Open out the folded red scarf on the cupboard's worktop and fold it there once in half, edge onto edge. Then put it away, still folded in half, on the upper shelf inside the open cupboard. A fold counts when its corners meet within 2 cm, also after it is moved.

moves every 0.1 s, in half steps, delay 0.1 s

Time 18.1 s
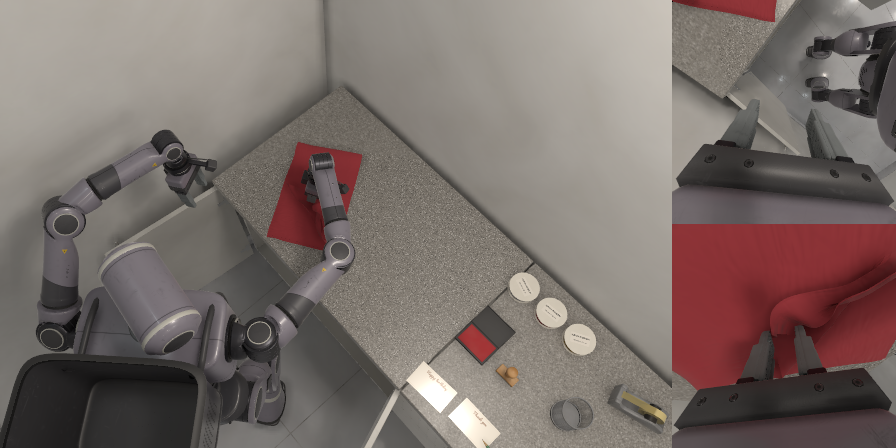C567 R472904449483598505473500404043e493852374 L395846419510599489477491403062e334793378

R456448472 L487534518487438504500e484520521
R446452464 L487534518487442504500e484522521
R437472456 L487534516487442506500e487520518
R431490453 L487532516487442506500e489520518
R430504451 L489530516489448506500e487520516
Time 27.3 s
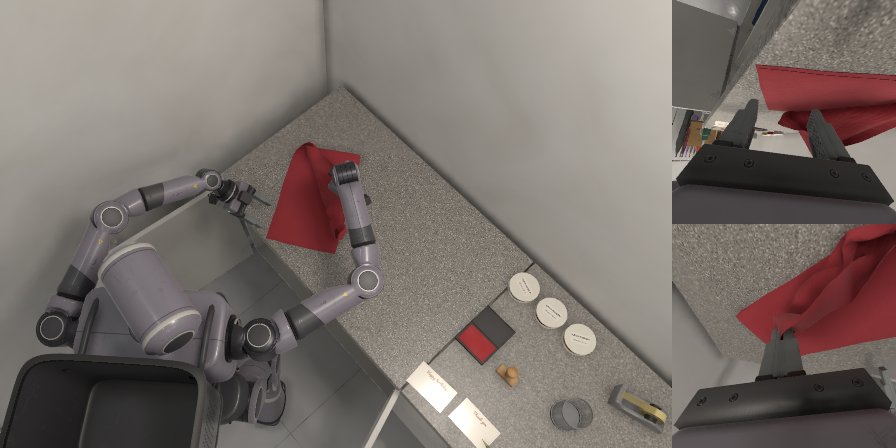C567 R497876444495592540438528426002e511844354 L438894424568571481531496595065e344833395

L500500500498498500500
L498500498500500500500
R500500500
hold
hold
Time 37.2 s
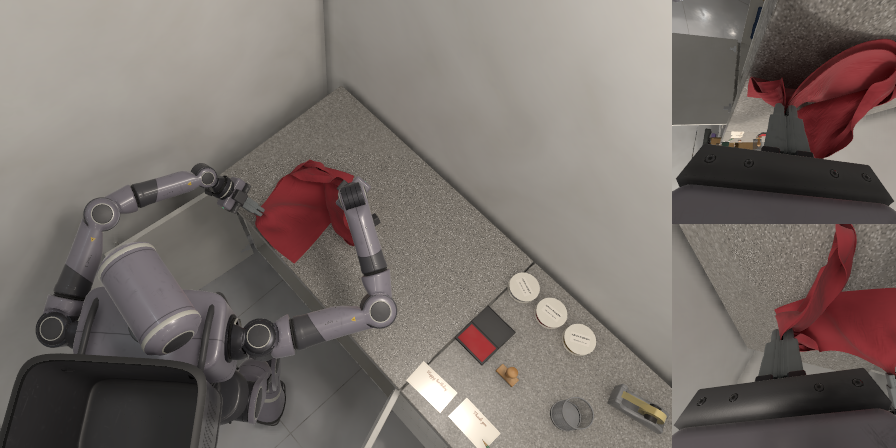C567 R506859426504586551436541435002e518841334 L432885424562576482549479584004e339826395

R528432448511504494500 L465444504528528501500
R527432444513504494500 L461436503528528503500
R525430444515504495500 L458430505528528503500
R523426439517506495500 L455424504526526503500
R520424437517506495500 L451416501526526503500
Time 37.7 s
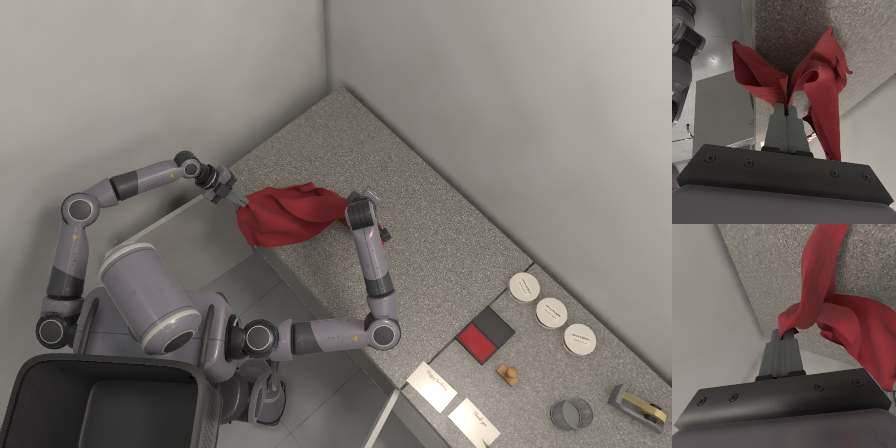C567 R513841412510579560437552442002e520840322 L422869425557581488569461561004e331815393

R516424436521504496500 L449408501528522503500
R514428435523504498500 L451404501528518501500
R508432436524504500500e498512457 L453402500529516497500
R503434438526502501500e497516463 L454400498529514495500e450450462
R499438437526502503500 L454400498529510495500
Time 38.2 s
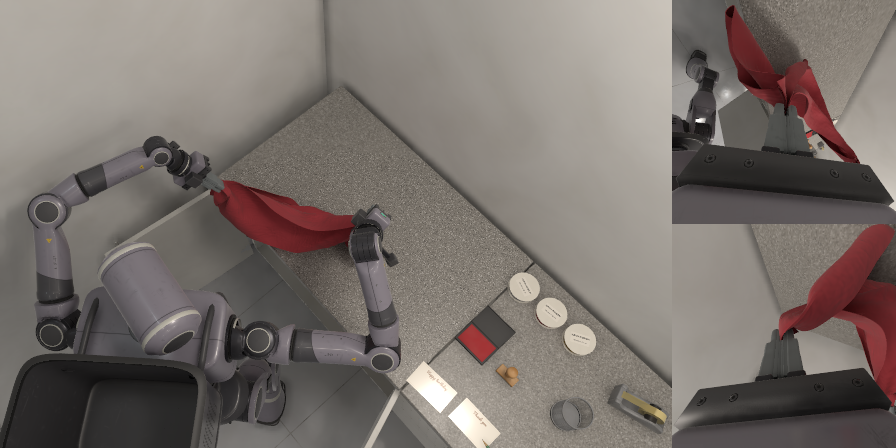C567 R517821394514565574436563457003e520841309 L409844425555583499579449535003e319801387

R496440434526502503500 L454398498530508493500
R492444433528502503500 L454400498530508493500
R488444435530500505500 L452400495532508494500
R484444432531498508500 L450400495532506494500
R479446427531498508500 L448402493532506494500
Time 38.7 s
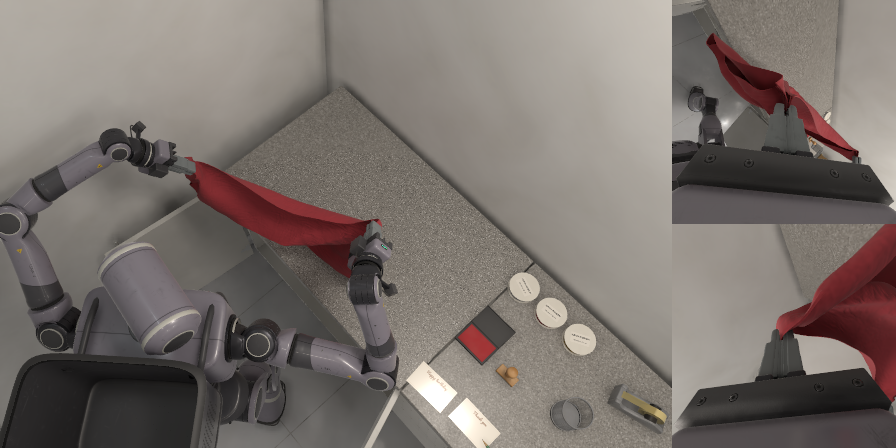C567 R515805376514544589433570475003e518846299 L396817424560578517577438511003e305791376

R470448421533498508500 L443406491532506494500
R458454419533494510500 L439414489529508495500
R444470419528492511500e491530484 L434442484525508498500
R433492423522490514500e490534486 L434476482516508503500
R426518427514488515500 L438516481506508511500e459508478
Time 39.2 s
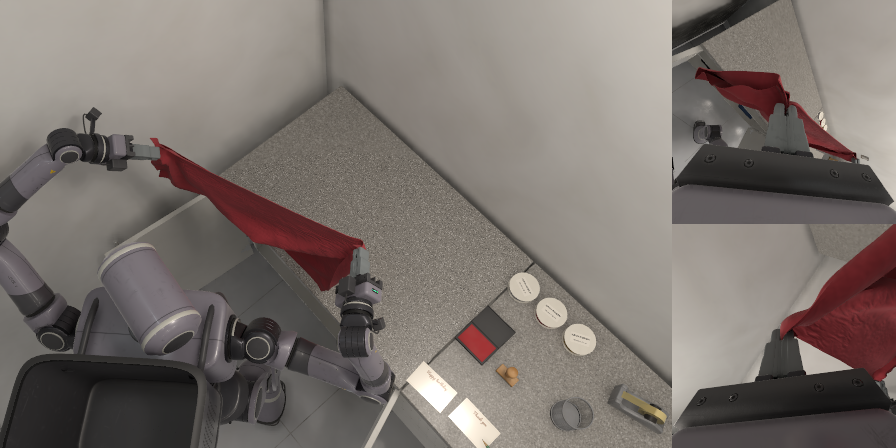C567 R505793354506517598428569493003e515853292 L381794421565568533574434489003e292788366

R426540429505484515500 L446546482496508520500
R429554432499482514500 L455570481487508524500
R436558441497484514500 L460576483485506524500
R459538466496490509500 L476550489489504514500
R486514487 L491520496
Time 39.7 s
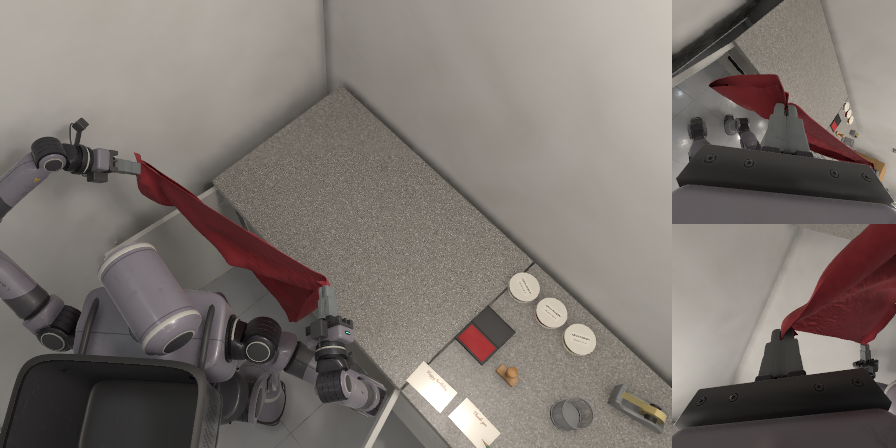C567 R485803336491510599421559486003e510866286 L367806416556579525583446484003e283792364

L500504502
hold
hold
hold
hold
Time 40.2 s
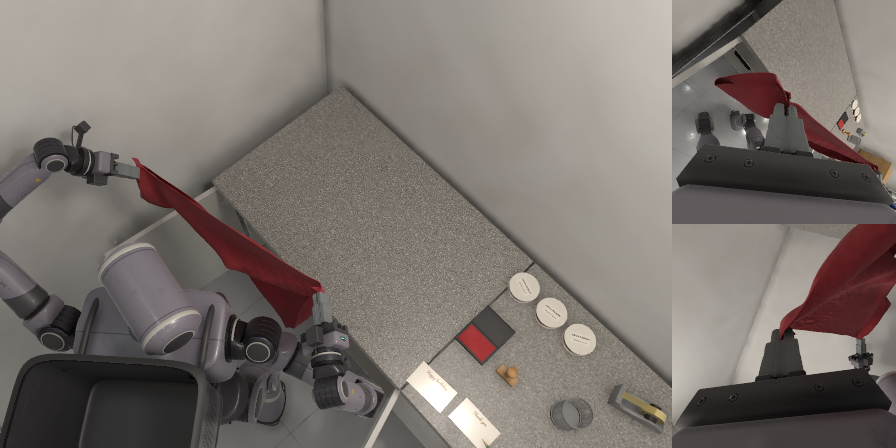C567 R483805334488511599420558484003e509867285 L366808415555581523584448485003e282793364

hold
hold
hold
hold
hold
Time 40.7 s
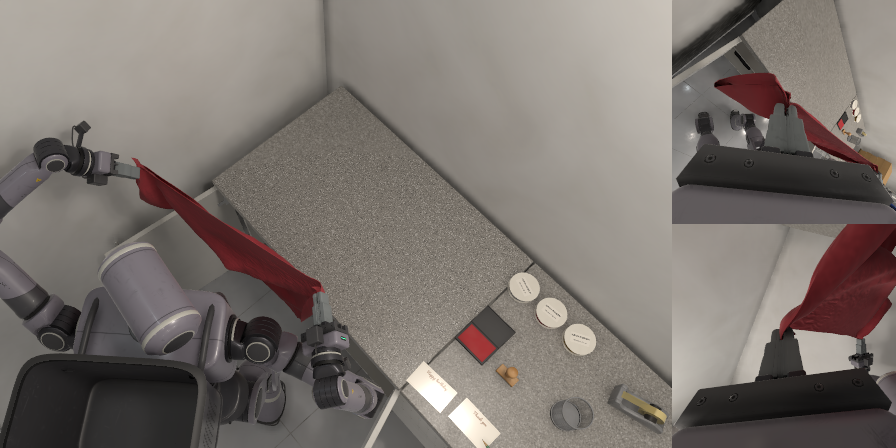C567 R483805335488511599420558484003e509867285 L366808415555581523584448485003e282793364

hold
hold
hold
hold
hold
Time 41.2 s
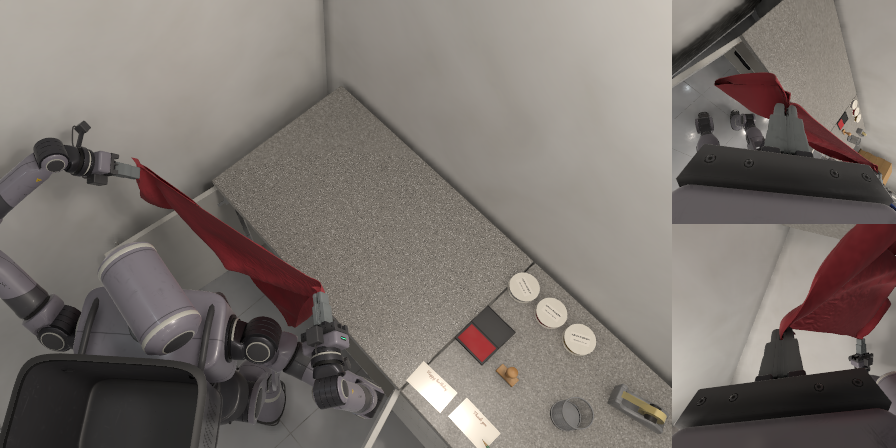C567 R483805335488511599420558484003e509867285 L366808415555581523584448485003e282793364

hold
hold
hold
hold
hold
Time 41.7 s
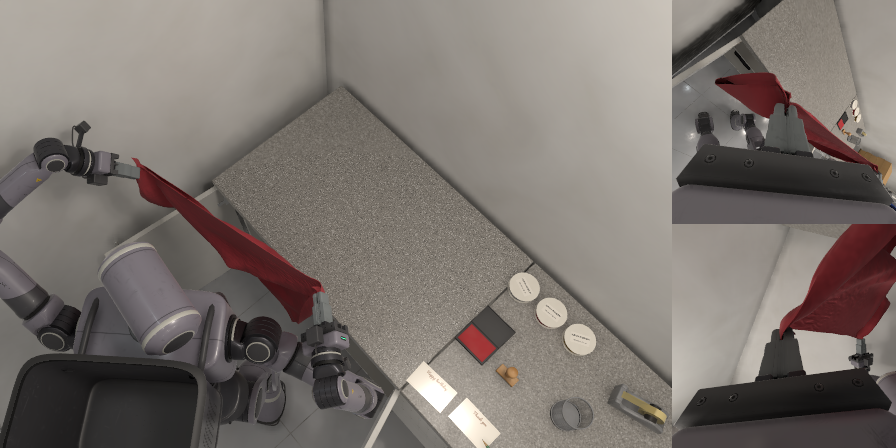C567 R483805335488511599420558484003e509867285 L366808415555581523584448485003e282793364

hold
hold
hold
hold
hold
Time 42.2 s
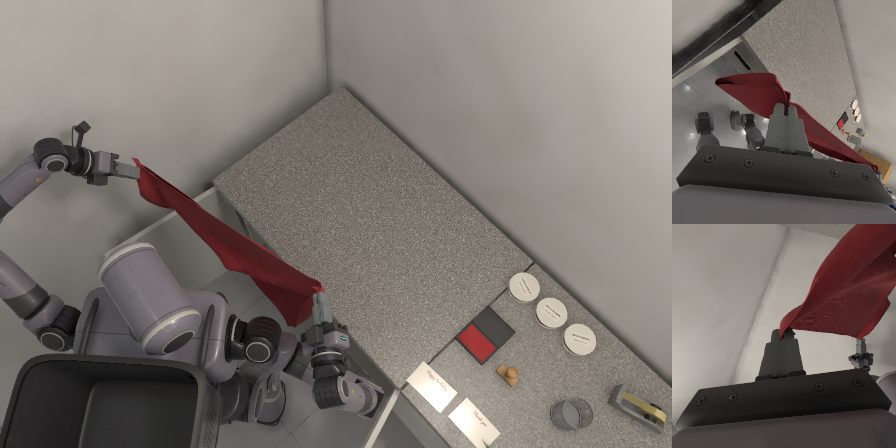C567 R483805335488511599420558484003e509867285 L366808415555581523584448485003e282793364

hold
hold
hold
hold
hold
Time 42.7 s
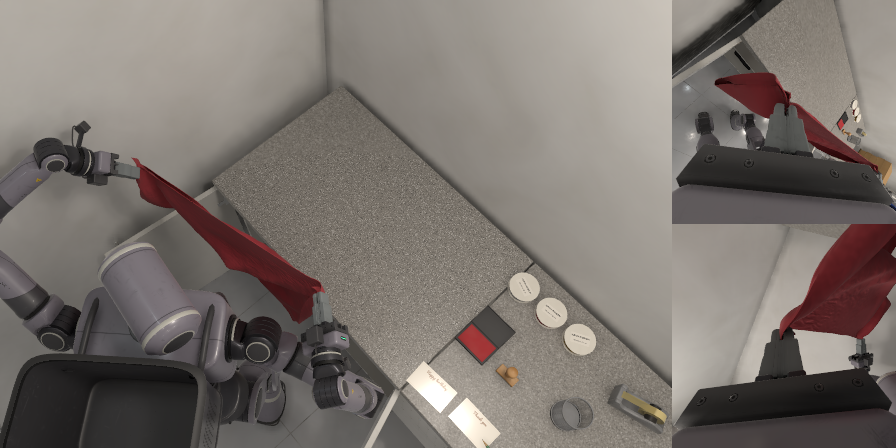C567 R483805335488511599420558484003e509867285 L366808415555581523584448485003e282793364

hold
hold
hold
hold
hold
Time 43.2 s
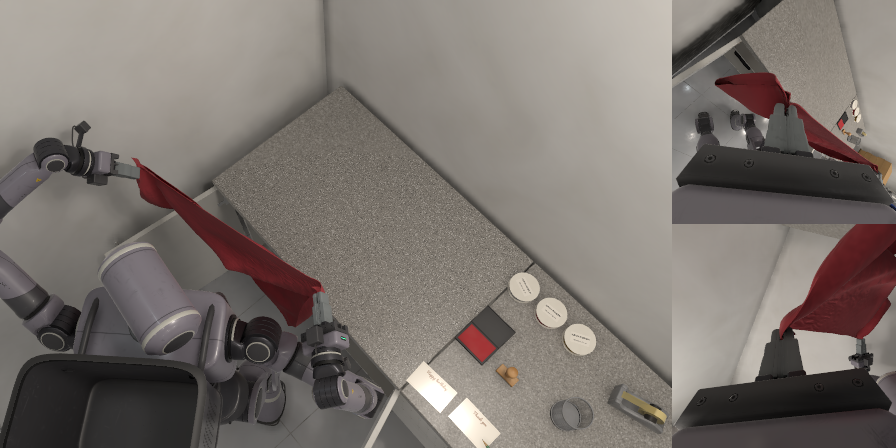C567 R483805335488511599420558484003e509867285 L366808415555581523584448485003e282793364

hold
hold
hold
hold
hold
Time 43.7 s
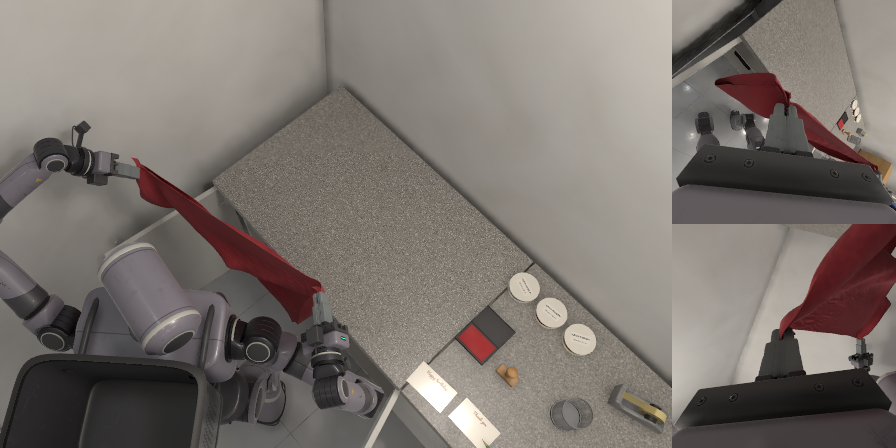C567 R483805335488511599420558484003e509867285 L366808415555581523584448485003e282793364

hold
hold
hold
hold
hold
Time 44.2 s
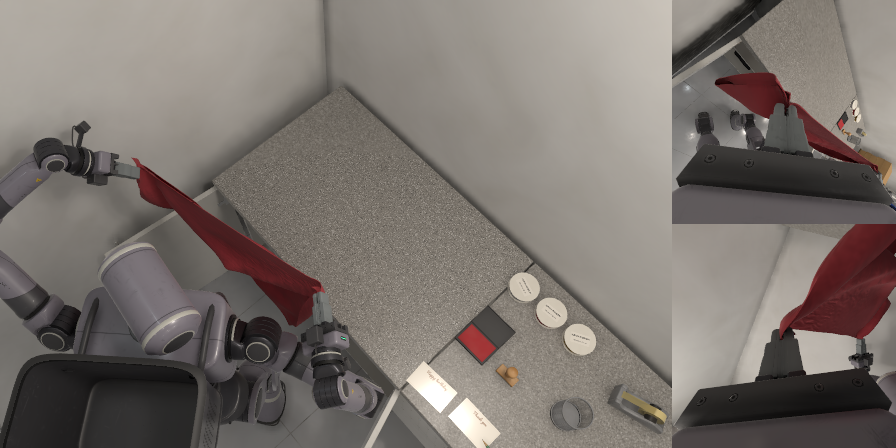C567 R483805335488511599420558484003e509867285 L366808415555581523584448485003e282793364

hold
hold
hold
R507542505492498513500 L506532499
R516582511485494524500 L516564501502498502500
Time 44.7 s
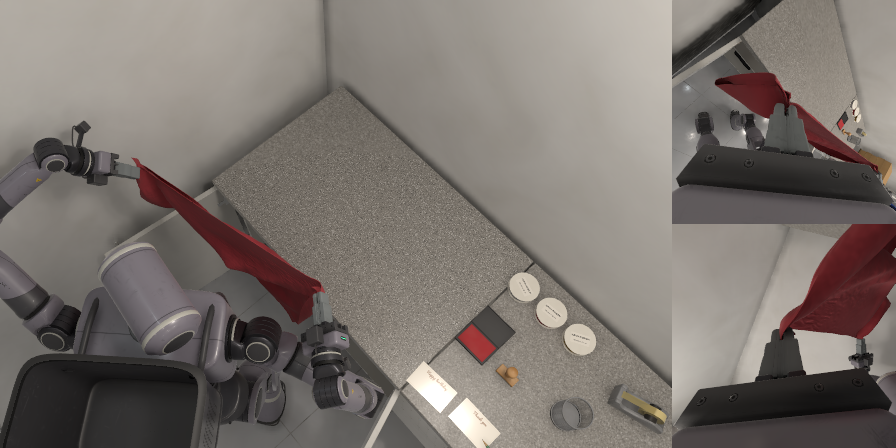C567 R483806335488512599420557483003e507871285 L367809415555580523584447485003e282793364

R525596519483494525500e448586495 L524578504
R532590524482496521500e453568500 L527574509504500503500
R541580534478500510500e468544498 L532570514510502502500
R551572544475504502500 L539566519518506503500
R560562550472508495500 L544560524524508502500e524496515
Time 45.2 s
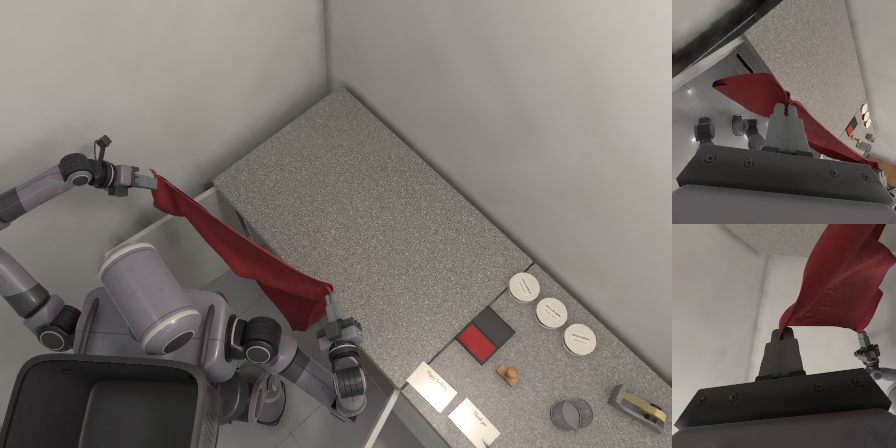C567 R491827341481524595412539473003e497886284 L373827417553581526585450483003e282796368

R564556552471510491500 L546556529526510503500e530492516
R565552555470510486500 L546554529526510503500
R567552557470510484500 L546554529524510504500
R565554555469510480500 L544556526520508504500
R562556550471508478500e524466502 L542556524514508501500
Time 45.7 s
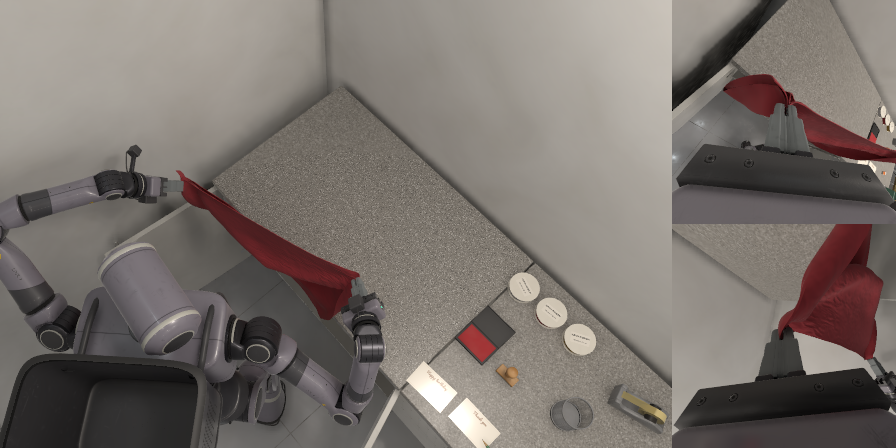C567 R509845358492552585413539469003e500880282 L386845425553575539584460464003e293794374

R556552547472504477500e525466507 L541554522510506500500
R553550544472502475500e527462509 L536552523508504501500
R550546540472502473500e525460509 L533548520508504501500
R546544537473500471500e526462513 L531546518508504501500
R544544539473498471500 L531544518506502501500
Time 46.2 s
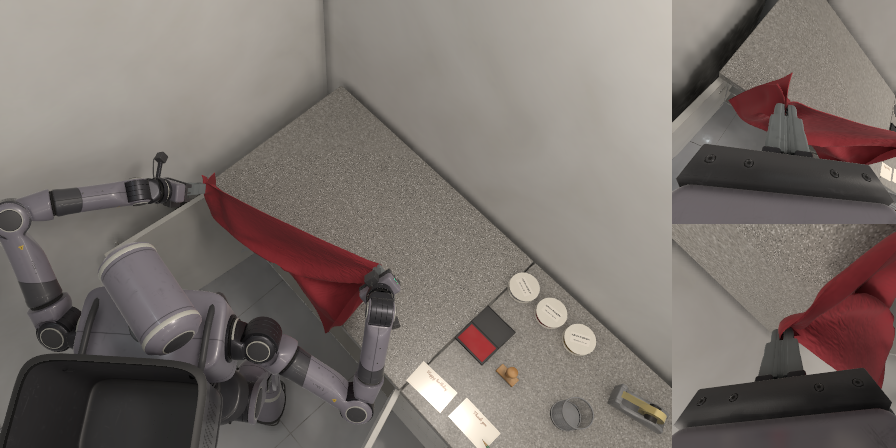C567 R523859370508572569422547459003e507870284 L397859431555572543582464455003e306796381

R546544539474496473500 L533544518506502501500
R548546539474494473500 L535546521506502499500
R551548542474494473500 L535550521506504499500e544526526
R554552547476494475500 L539552521506504501500e539542534
R558554551478494478500 L542552524508502501500
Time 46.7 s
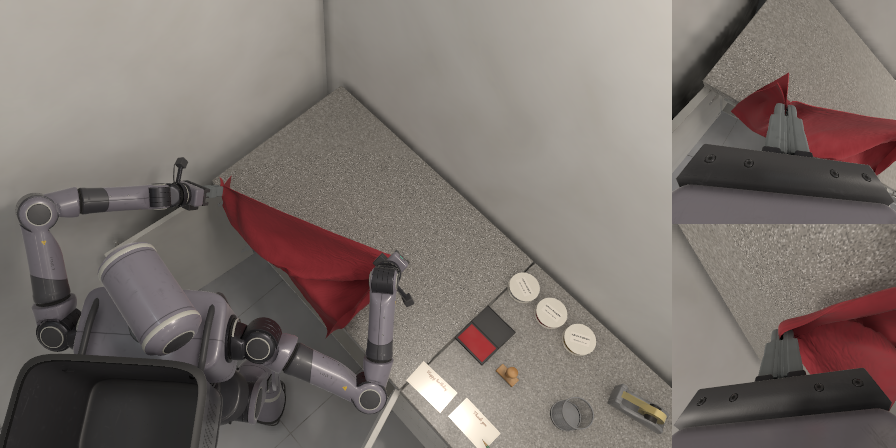C567 R535871380523582552435553445003e513861289 L406871435556570544580467450003e316800385

R561554554485496481500 L546554525510502500500
R563552554493498484500 L548554525510504500500
R563552554499498486500 L548552525512502500500
R563552556503498482500 L548550525514502499500
R565550557506500481500 L550548525514502499500
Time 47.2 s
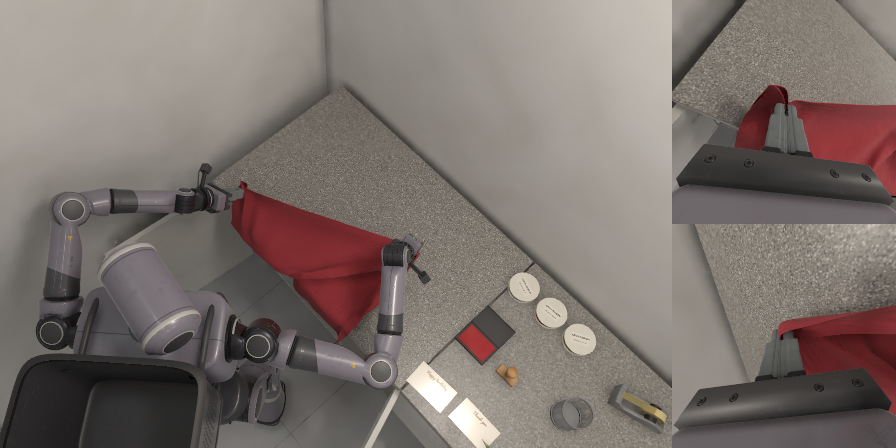C567 R551886394535584542446555436003e518851301 L419886440557567547578472445003e328814393

R564548559508500481500 L550548527514502499500
R566546559509498485500 L552544526517500497500e543574510
R566542559508498487500 L553540524519500495500e544572504
R563534554508500489500 L549532523519498495500e536580503
R553526546508500491500 L541526520517498495500e522578500
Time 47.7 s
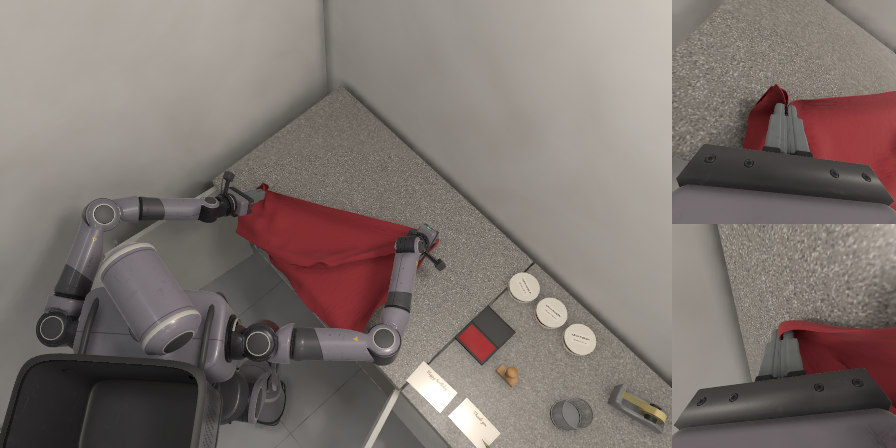C567 R570900411547575547456566438003e520843320 L435900446561557555576480438002e341837396

R529512528 L522514514511498496500e510550500
R510502510 Le502520500
hold
hold
hold
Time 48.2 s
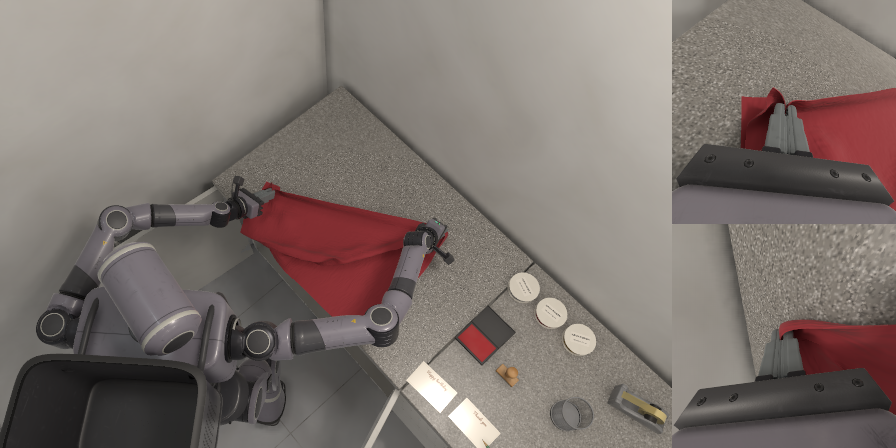C567 R575902415549572549458569440003e520843326 L439902448561552559576482437002e343843396

hold
R500500500
L500500502
hold
R502500500
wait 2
R477468480506498509500 L481468492491496502500
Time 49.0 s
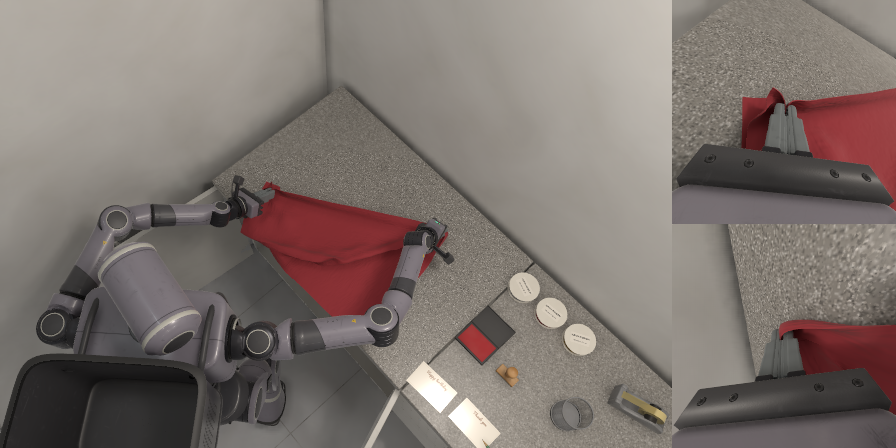C567 R575902416549572549458569441003e520843326 L439902449561552559576482438002e343843396

R455436459513498519500 L462436485483494503500
R444418449516498521500 L451418479481492505500
R444420451516498521500 L453422479481492505500e468402488
R446422453516498521500 L457422482481492505500
R446420451519498520500 L457420478481492503500
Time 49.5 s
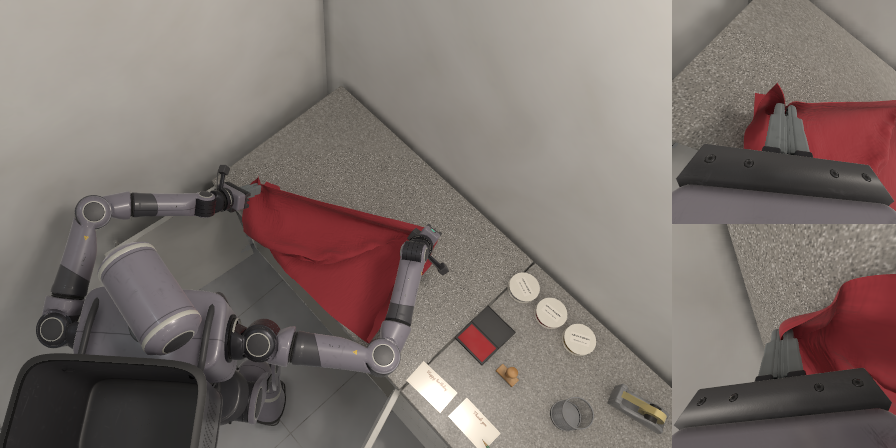C567 R562883404535572560447567449003e519850303 L428883444555564554581475447002e334820395

R446416451519496520500 L455418478483492503500
R446418451517496519500 L455420480484492501500
R446418453517496517500 L455420480486492499500
R446418453518496515500 L455420480488494498500
R446414453518494515500 L457418480491494496500e449460478
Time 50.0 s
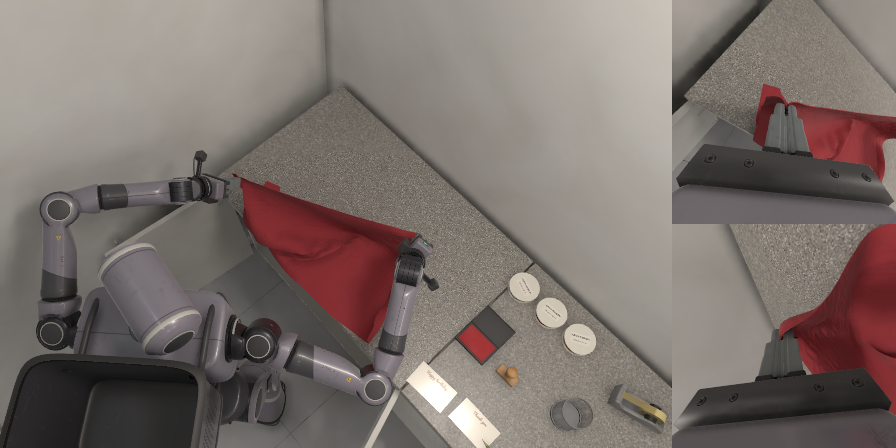C567 R547862391521566572438566458003e514857290 L416861438552571548584468456002e320807390

R447414454518492515500 L459416478491494494500
R451412456518494513500 L461412479491494492500
R452408461521494510500e496514499 L461410481491494492500
R456404463521494508500e501512508 L463408481493494493500
R458404464521494508500 L467406482492496490500
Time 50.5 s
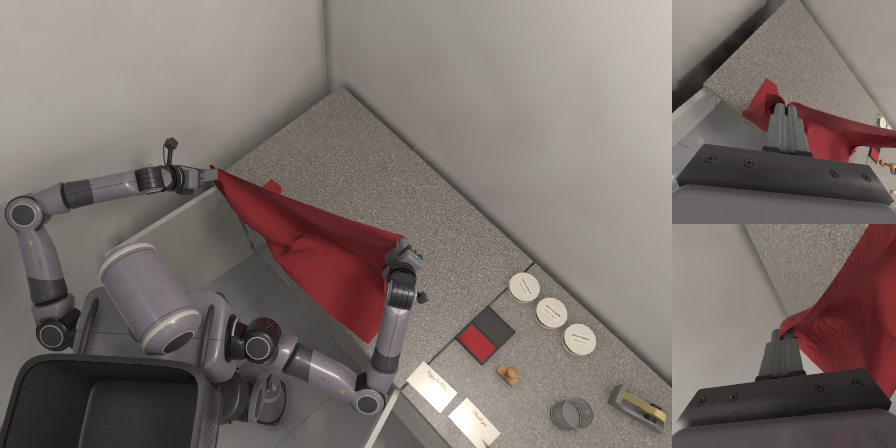C567 R535840380511555583433566465003e512860287 L406840433554571545584460463002e309801385

R457402466523496508500 L467404480492496490500
R457402466523496506500 L465406481492496490500
R458404464524496504500 L465404481492496490500
R456406461524496504500e512490525 L463406479492496488500
R453410459525496507500e511490526 L460410476492496490500
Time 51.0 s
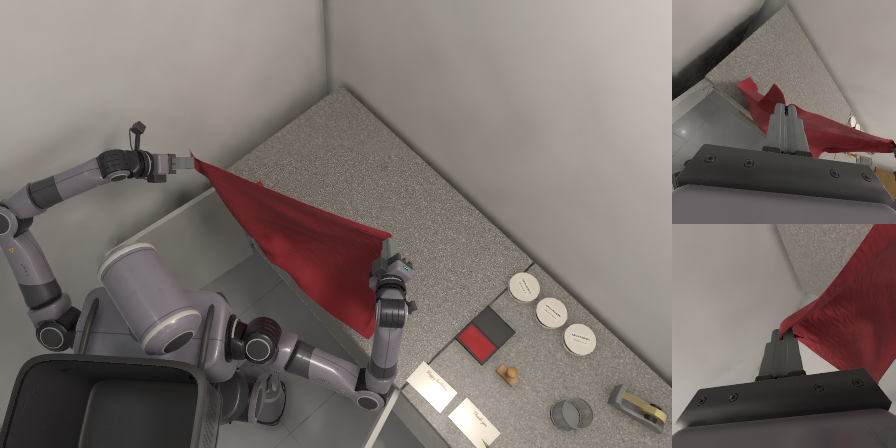C567 R524814370505537593431568476003e513859290 L396814427559569542581450470002e300796379

R447414456525496507500e510488522 L458416476492498490500
R440428448525494509500e506494513 L454430473494498491500
R434446441524492511500e502504509 L448446472493498493500
R426472436522492512500 L444474471492498499500
R423498433516490515500 L446500474493500503500
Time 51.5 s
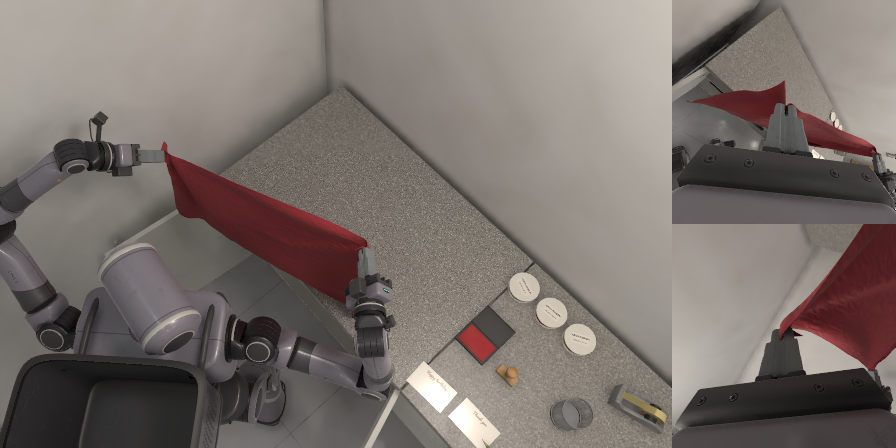C567 R508796356497515599426566488003e515858295 L384796420563567538577442475002e293793373

R423520431509488516500 L449524476490500508500
R425534433505486517500 L451538479488500512500e468508486
R426546436501486518500 L455550481487500516500
R434548441499488516500 L458552484487502514500
R460532464498492510500e488530498 L475534491492502509500
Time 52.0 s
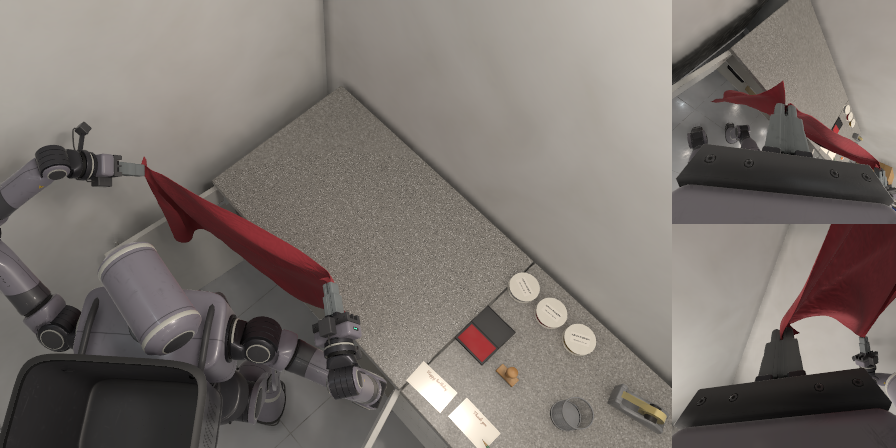C567 R487803338485507599419556483003e511868291 L370804414556577531583447480002e283796369

L490512498497500504500
R500504500
hold
hold
hold
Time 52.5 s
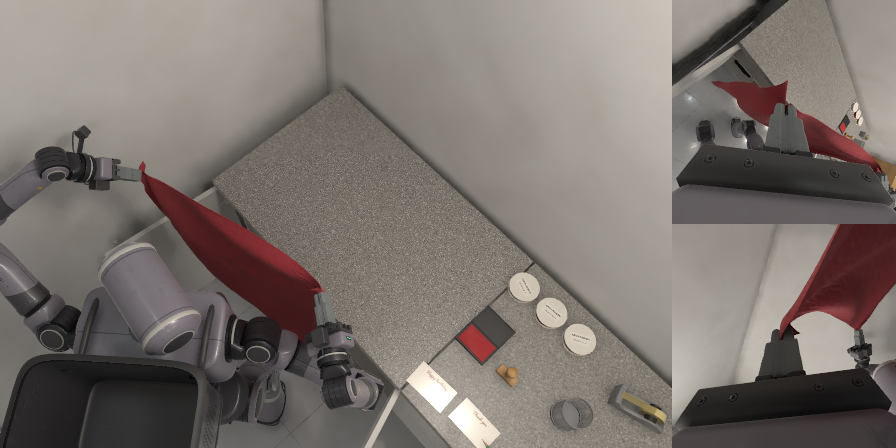C567 R484806335482507598418553481003e509871290 L368807413554579529584449481002e281798369

hold
hold
hold
hold
hold
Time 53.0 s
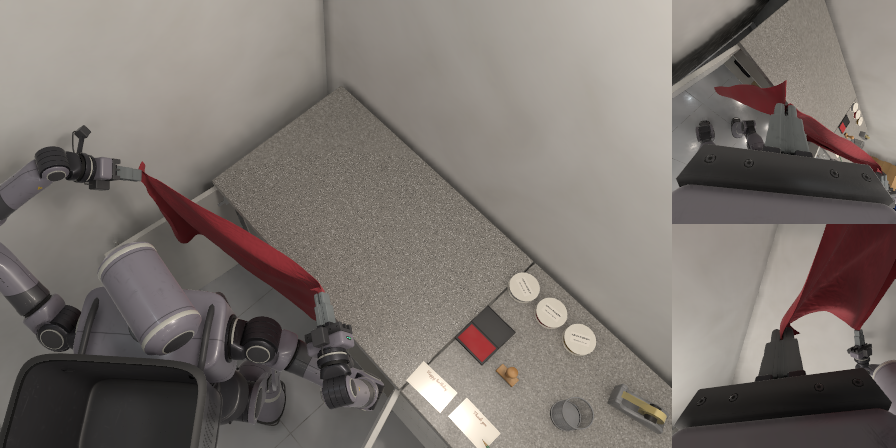C567 R484806335482507598418553481003e509871290 L368807413554579529584449481002e281798369

hold
hold
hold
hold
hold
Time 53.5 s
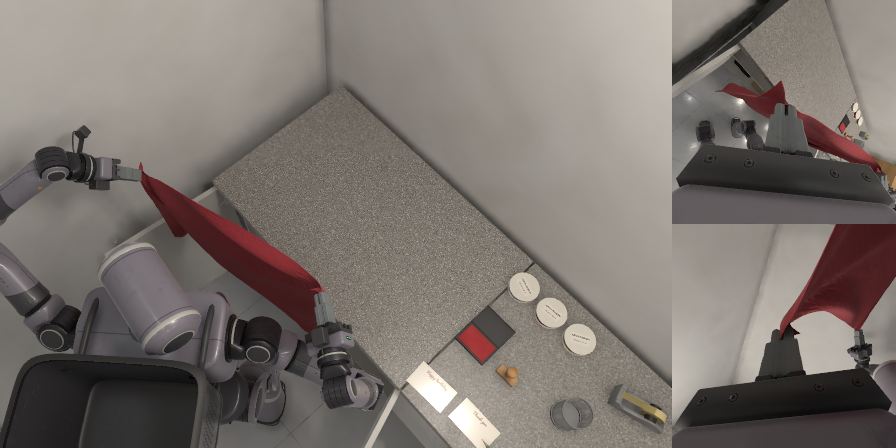C567 R484806335482507598418553481003e509871290 L368807413554579529584449481002e281798369

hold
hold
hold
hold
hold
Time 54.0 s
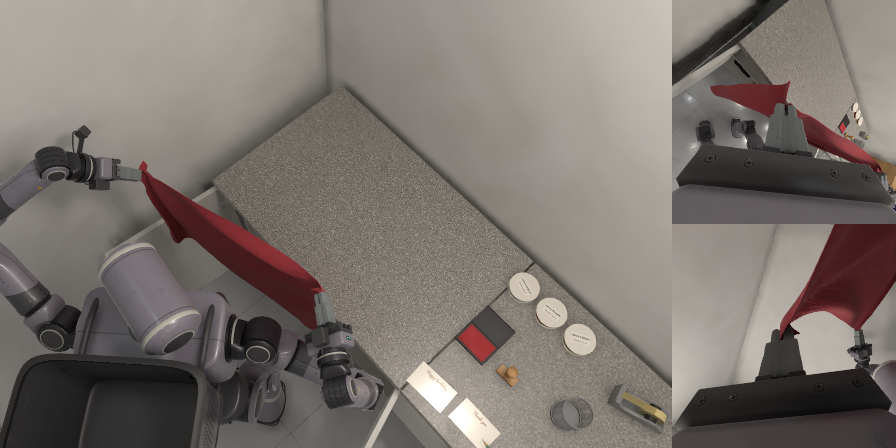C567 R484806335482507598418553481003e509871290 L368807413554579529584449481002e281798369

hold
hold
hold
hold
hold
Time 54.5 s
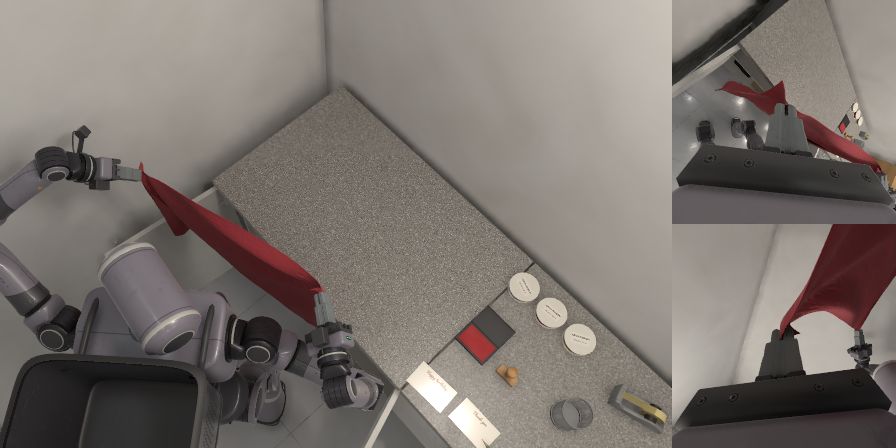C567 R484806335482507598418553481003e509871290 L368807413554579529584449481002e281798369

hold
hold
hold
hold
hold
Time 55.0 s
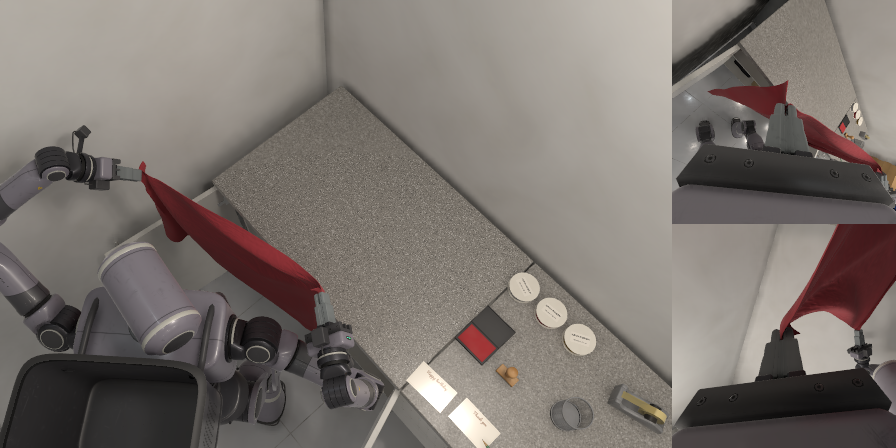C567 R484806335482507598418553481003e509871290 L368807413554579529584449481002e281798369

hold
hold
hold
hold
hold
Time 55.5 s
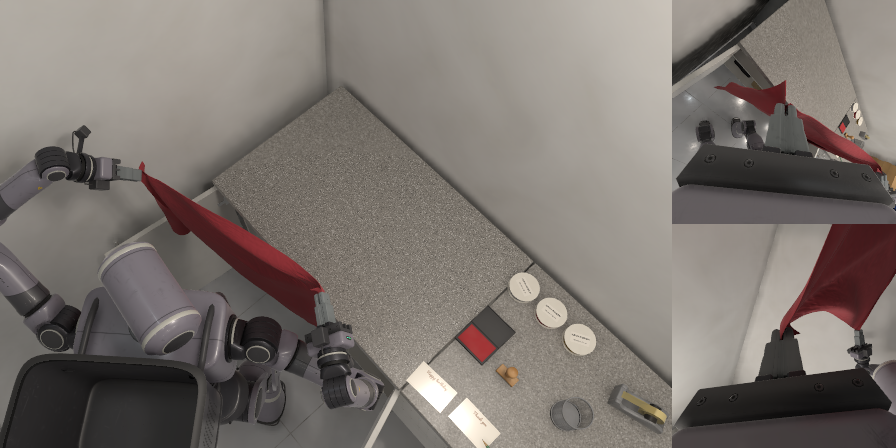C567 R484806335482507598418553481003e509871290 L368807413554579529584449481002e281798369

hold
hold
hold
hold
R509540506493496515500 L506536503
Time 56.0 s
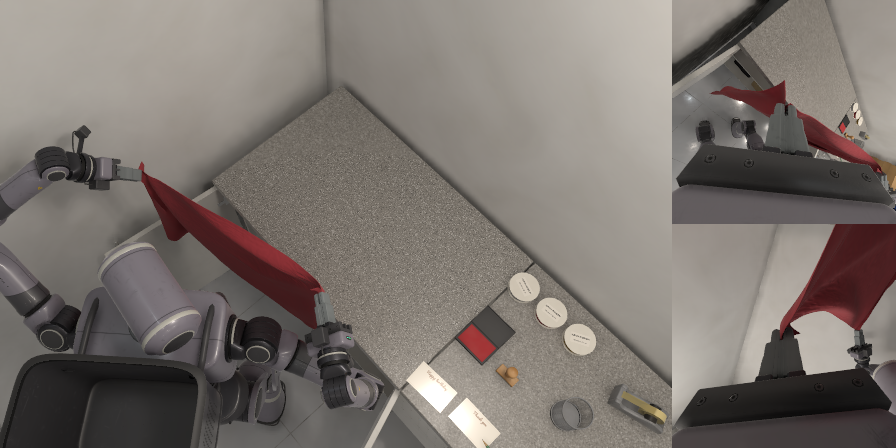C567 R484806335482507598418553481003e509871290 L368807413554579529584449481002e281798369

R518580513487494528500 L513574508
R526594523485496528500 L520588514500500502500
R533590530485500518500e447568500 L525582517504502503500
R546580539480504507500e465544504 L535576519508504501500
R556570547476508496500e477514482 L540568524512506502500
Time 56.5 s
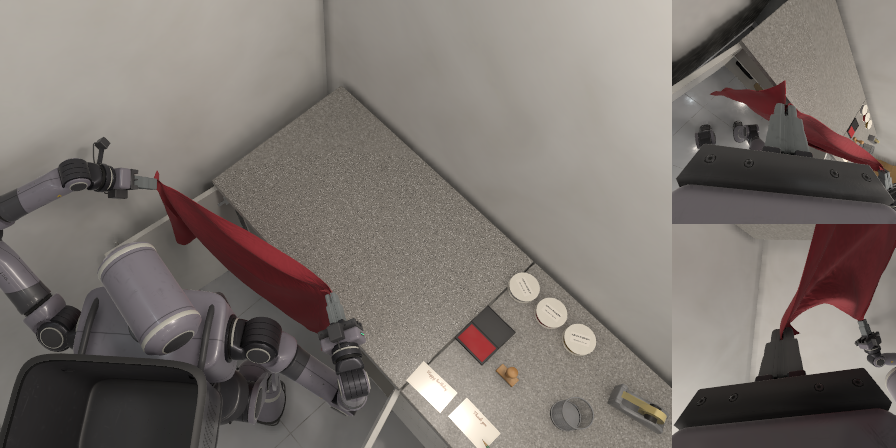C567 R491826341477514596410535473003e498889288 L373826416553579530585451479002e280803372

R565562555472512489500e490488464 L546560527516508503500
R569556555470514484500e505472470 L548554527518510503500
R569550557469514482500 L550550527518510503500
R567548557469514480500 L548552529518510503500
R563550554469512478500 L544552526514508501500e536506523
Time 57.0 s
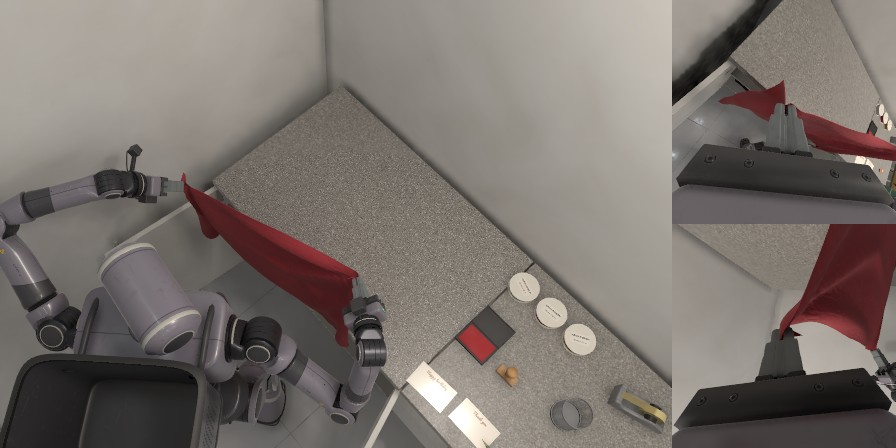C567 R508842356490541590411538473003e496886283 L386842424554576537584458466002e287805380

R560550550470510476500 L542550524512508500500
R555546545468508474500 L539548521510506502500
R548542539470504474500 L533544518508504501500
R542538536470502474500e530460514 L530540516506504499500
R539536532470500476500 L528536513
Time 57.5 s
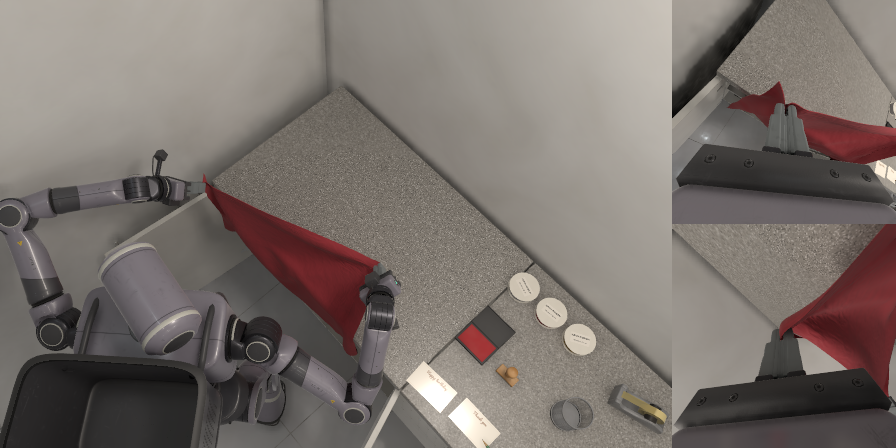C567 R522856369507566575419547466003e504875283 L397855430555573540582462457002e297808386

R537534531468498476500 L528536513504502501500
R537536531470498476500 L528536513506502501500
R539536532470496476500 L528536515506504501500
R541536534469494478500 L530538516506504501500
R542540536469492478500 L532542516506502501500
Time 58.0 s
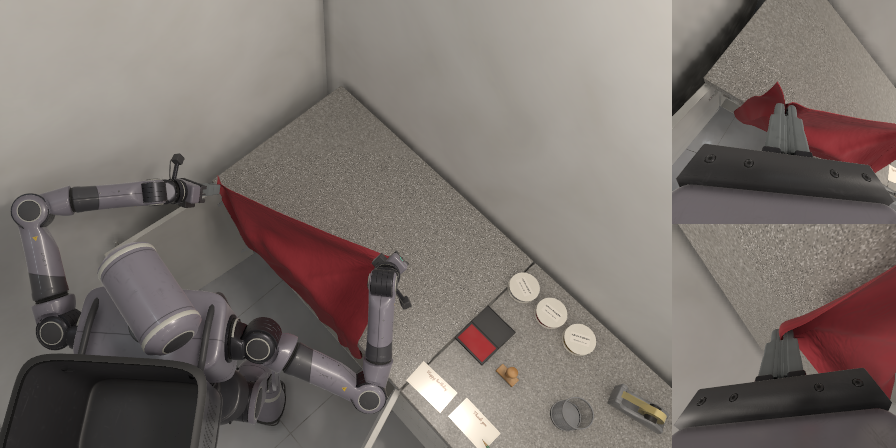C567 R533866378521582554431551449003e512863289 L405865434556572542581465453002e305812391

R545544541469492478500 L536544517506502499500
R553548546473492483500 L541548520506504499500
R560552552478492486500 L547552523508504499500e552528516
R563556554488494490500 L551554522512504500500
R565554557498496491500 L551554522514504501500
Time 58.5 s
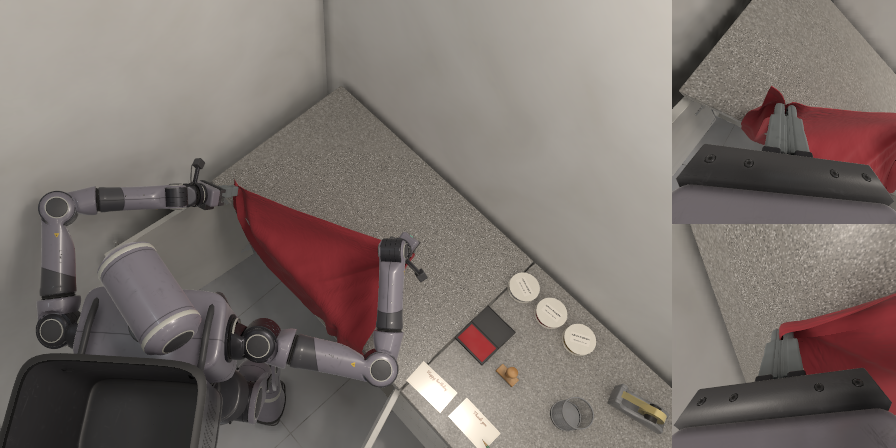C567 R547879390532589534443546432002e518850301 L416878439557569545579468448002e316819395

R565552557506496489500 L551552522514504501500
R564552559513496486500 L553552522514504501500
R566550559515496486500 L555550522516502501500
R568548561517496485500 L557548523516502499500e561554499
R568546561517498485500 L557544523517502495500e556560496
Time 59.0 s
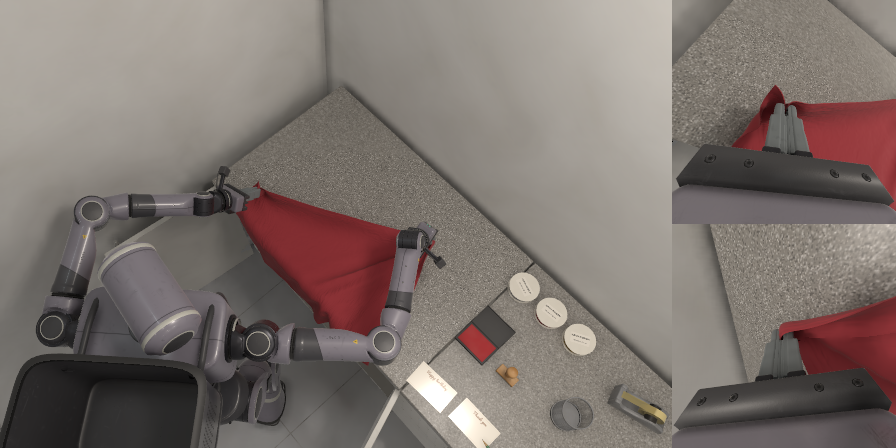C567 R565893406540582541451556434002e520845314 L430893445558563551577476441002e332831398

R568542561515500486500 L557540521516502491500e548564493
R563534558514500488500e494492546 L553534520515502486500e543568490
R552528548512500492500e489504569 L546528517513502486500
R531516528507502495500e492504545 L527514509508502491500
R512502512e497500518
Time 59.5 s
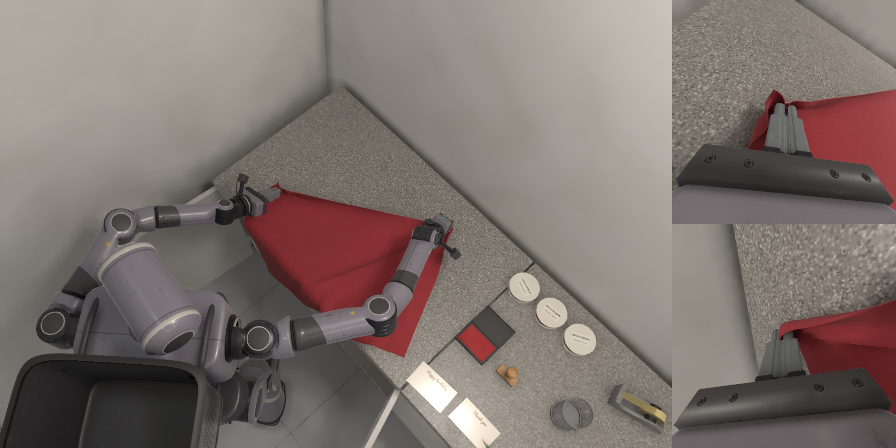C567 R581902420547573550457568441002e519843332 L444902449565551557574477437002e345848395

Re500500500
hold
hold
hold
L500500500502500500500
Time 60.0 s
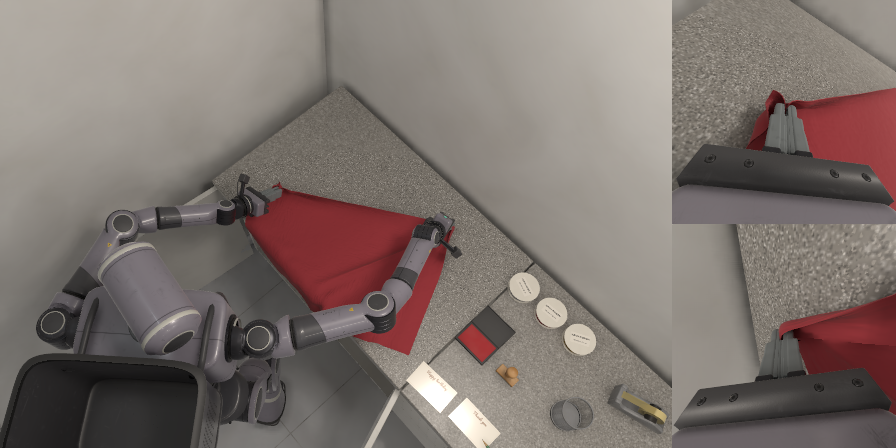C567 R581902421548572550458569441002e518843334 L445902450565550557574477436002e345849395

hold
hold
hold
hold
hold
